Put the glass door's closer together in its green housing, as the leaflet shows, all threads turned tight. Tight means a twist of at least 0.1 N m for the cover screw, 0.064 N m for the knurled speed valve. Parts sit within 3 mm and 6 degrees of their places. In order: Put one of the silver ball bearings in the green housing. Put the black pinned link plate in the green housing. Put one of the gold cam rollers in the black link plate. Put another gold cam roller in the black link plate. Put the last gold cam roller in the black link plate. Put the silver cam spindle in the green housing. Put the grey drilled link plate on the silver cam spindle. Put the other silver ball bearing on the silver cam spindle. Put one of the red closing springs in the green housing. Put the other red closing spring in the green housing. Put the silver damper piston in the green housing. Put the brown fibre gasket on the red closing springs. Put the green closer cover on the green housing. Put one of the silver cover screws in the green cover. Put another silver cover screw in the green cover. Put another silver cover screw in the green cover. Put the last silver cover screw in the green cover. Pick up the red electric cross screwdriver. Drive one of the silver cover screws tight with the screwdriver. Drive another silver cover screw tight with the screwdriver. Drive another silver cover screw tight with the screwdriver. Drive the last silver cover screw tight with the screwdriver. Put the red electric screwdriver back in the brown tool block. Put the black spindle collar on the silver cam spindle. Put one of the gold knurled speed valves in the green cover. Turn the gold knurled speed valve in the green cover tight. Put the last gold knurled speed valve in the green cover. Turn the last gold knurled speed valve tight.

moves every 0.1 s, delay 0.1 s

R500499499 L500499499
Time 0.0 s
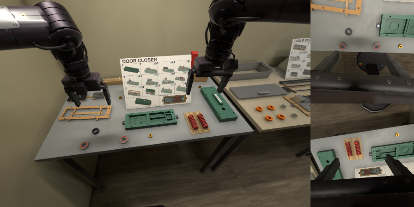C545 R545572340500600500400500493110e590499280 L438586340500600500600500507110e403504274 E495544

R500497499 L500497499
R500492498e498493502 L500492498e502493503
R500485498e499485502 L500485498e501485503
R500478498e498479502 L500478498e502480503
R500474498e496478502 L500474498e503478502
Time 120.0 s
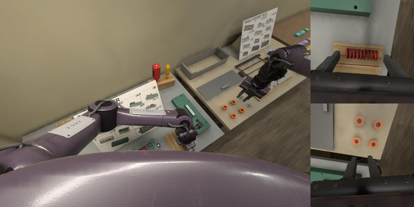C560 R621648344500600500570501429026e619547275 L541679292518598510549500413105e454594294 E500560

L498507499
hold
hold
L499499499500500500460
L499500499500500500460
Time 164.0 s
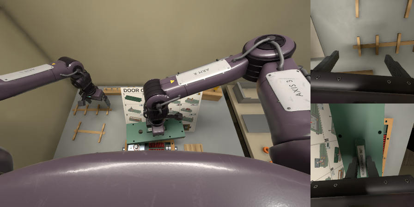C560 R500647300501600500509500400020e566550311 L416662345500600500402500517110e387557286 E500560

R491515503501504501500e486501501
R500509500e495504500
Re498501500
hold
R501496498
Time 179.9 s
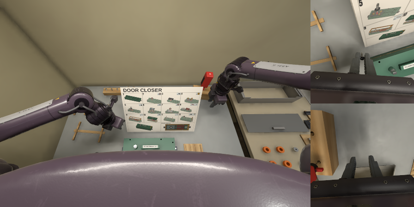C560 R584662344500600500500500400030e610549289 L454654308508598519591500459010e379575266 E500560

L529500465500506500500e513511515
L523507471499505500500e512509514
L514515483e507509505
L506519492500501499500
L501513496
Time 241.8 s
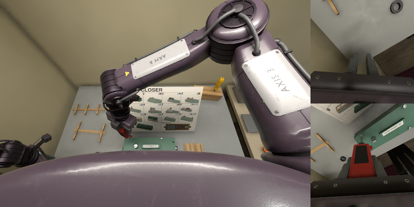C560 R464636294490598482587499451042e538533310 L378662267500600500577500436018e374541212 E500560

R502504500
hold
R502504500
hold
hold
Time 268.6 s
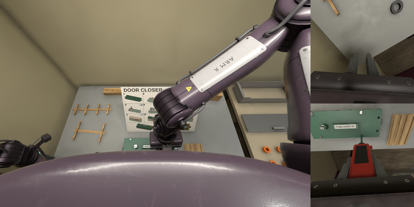C560 R509635273500598480600501506042e566525310 L378661267500600500577500436018e374541211 E500560

hold
R502500498
R502501498500500499500
R501501498
R501501499
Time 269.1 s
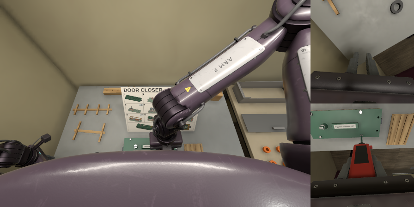C560 R509635273501598480600500506042e565525310 L378661267500600500577500436018e374541211 E500560

R501501499
R501502499
R501502499
R501502499
R501504499
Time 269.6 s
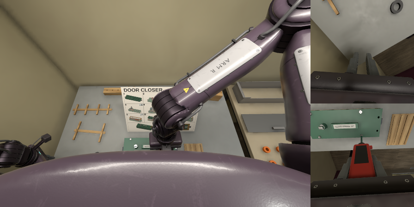C560 R509636273501598480600500506042e564526311 L378662267500600500577500436018e374541212 E500560

R501506499
hold
R501507499
hold
hold
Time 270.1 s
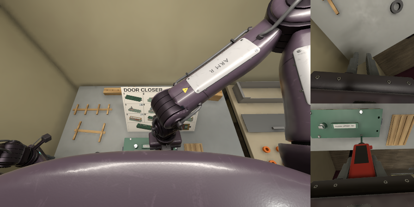C560 R508636273502598480600499507042e564526311 L378662267500600500577500436018e374541212 E500560

hold
hold
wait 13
R502507499500502501500
R502507499500503501500
hold
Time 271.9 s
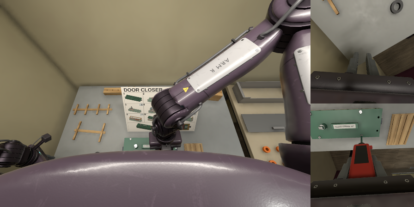C560 R509636273502598480600500506042e564526311 L378662267500600500577500436018e374541212 E500560

hold
hold
R501503499501500501500
R501500499501499501500e497497499
R501497499500498501500
R501494499501497501500
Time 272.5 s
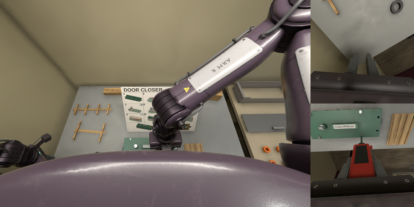C560 R509636273501598480600500506042e564526310 L378661267500600500577500436018e374541212 E500560

hold
hold
hold
hold
R501490500500501500500
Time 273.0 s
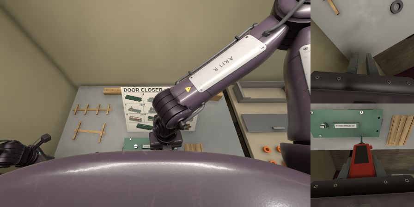C560 R509635273501598481600501508042e565524310 L378661267500600500577500436018e374541211 E500560

R501482502500502500500
R501484506500506500500
R501491511499511500500
R500494516500514500500
R500496519500516500500
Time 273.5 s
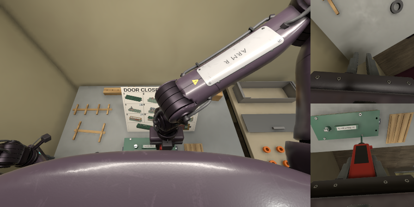C560 R509629276499598480600501498042e570521308 L378661267500600500577500436018e374541212 E500560

R500496519500517500500
R500496519500516500500
R500496518501516500500e509499497
R500496517500516500500e507499497
R500498515500514500500
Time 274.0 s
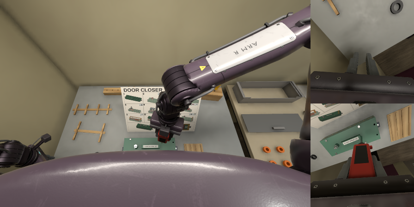C560 R508627287493598481595500468042e577522306 L378661267500600500577500436018e374541211 E500560

R500501513500511500500
R501507508500507500500
R501512503
R501509499501501500500
hold
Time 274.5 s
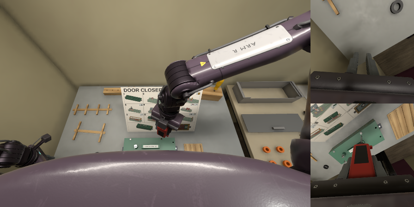C560 R508630293490598482587500452042e579525306 L378662267500600500577500436018e374541211 E500560

R501499498500500500500
hold
R502500499
R502504501
R502507502
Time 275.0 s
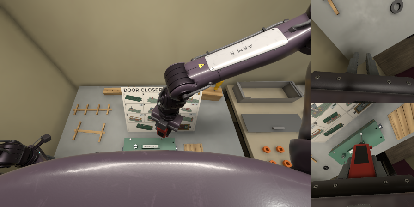C560 R508631293490598483587500451042e579525307 L378662267500600500577500436018e374541211 E500560

R502506500
R501503499
R501502499
R501502499
R501504499
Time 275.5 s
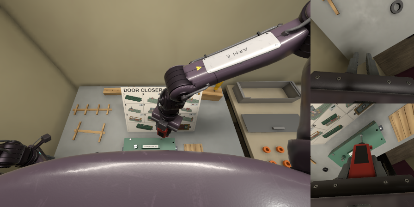C560 R508635294490598483587500451042e579528307 L378662267500600500577500436018e374541211 E500560

R502505499
R502505499
hold
hold
R502506499
